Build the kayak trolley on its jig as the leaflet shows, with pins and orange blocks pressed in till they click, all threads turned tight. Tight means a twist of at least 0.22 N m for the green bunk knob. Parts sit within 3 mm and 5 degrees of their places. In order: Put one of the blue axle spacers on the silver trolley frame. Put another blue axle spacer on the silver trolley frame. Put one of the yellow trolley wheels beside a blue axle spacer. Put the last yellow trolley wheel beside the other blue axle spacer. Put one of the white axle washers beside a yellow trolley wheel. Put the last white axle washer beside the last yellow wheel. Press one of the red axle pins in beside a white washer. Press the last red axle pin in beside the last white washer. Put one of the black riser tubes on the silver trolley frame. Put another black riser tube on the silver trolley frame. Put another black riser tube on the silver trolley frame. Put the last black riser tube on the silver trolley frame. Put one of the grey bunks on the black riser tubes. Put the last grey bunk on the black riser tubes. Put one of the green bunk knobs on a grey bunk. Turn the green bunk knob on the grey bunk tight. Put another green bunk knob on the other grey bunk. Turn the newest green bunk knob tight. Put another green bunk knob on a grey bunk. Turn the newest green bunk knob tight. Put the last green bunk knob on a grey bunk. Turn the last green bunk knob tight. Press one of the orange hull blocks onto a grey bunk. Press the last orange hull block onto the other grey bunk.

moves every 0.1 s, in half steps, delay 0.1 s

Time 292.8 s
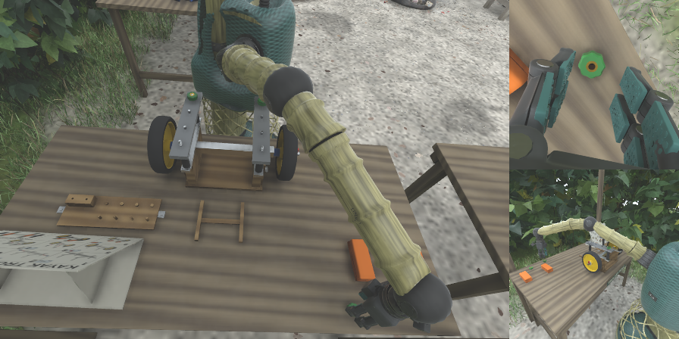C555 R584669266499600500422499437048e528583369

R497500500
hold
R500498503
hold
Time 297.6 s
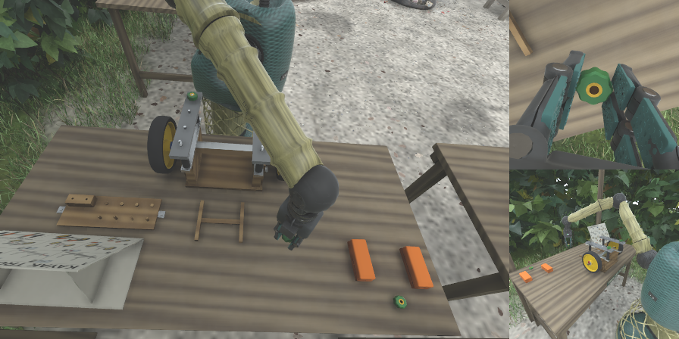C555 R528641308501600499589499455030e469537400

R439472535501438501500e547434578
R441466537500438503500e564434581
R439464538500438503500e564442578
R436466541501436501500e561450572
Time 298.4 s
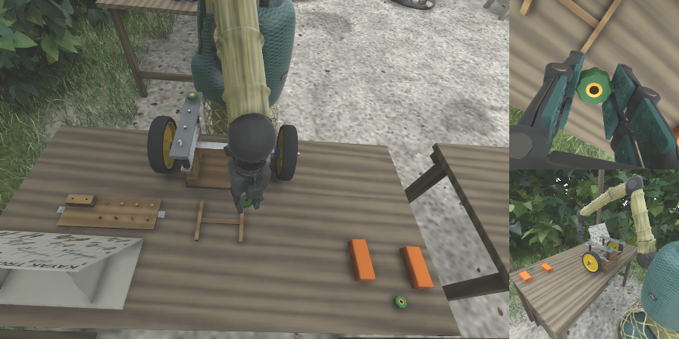C555 R502628325500600499590500543030e490515432

R435468554501432501500e550476564
R432468557501432501500e542480559
R431468558501430501500e540482557
R432466559501430501500e540486554
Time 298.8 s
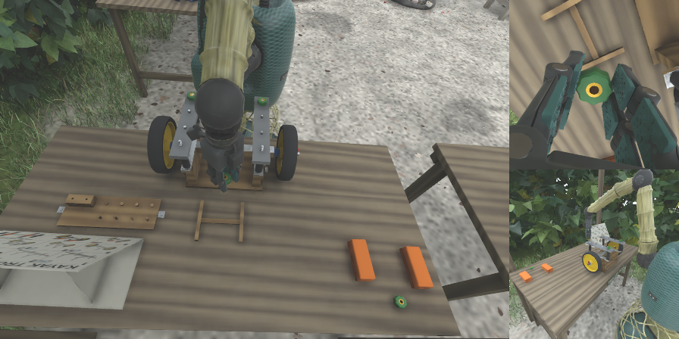C555 R486620339500600500552500585030e499510445

R431466558501428501500e538488552
R429466559500428503500e534492548
R427468562501426501500e530492547
R429468562501426501500e527494541
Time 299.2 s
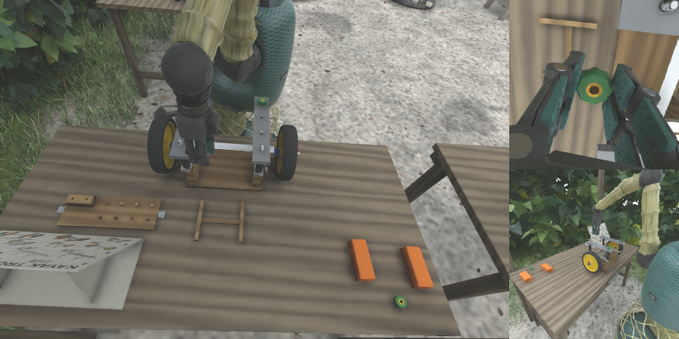C555 R473614351500600500507500600030e505508456

R436476555501434501500e523496531
R445484547501444501500e518498524
R458494534501458501500e513500513
R472502523501470501500e508500503
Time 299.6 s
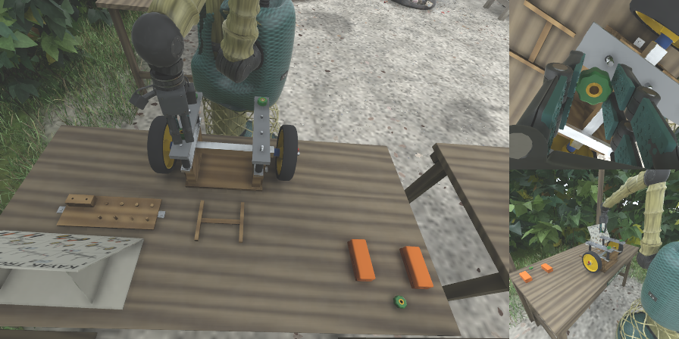C555 R461610361500600500466500594030e508507462

R486512511501484501500e513502493
R497518503e520506486
R500514500e524506484
R500508500e524506487
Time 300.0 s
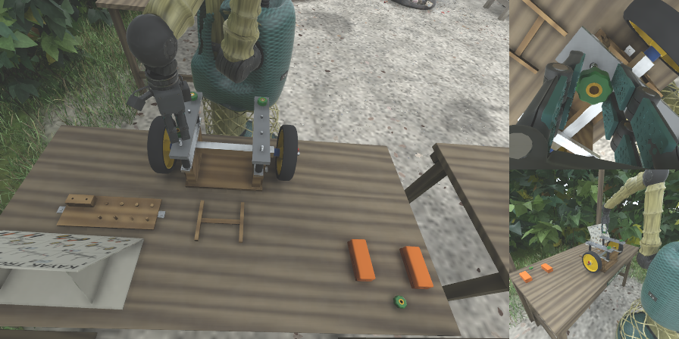C555 R459613363500600501459499591030e512508460

Re516504493
hold
hold
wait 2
R500500500
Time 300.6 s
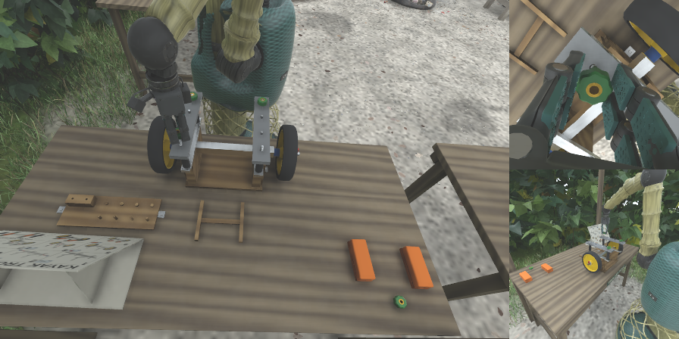C555 R459614363500600501459499591030e514509459

hold
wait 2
R501502501500496500500e508502497
R501504501499492501500e517504491
R501510499499488501500e520504489
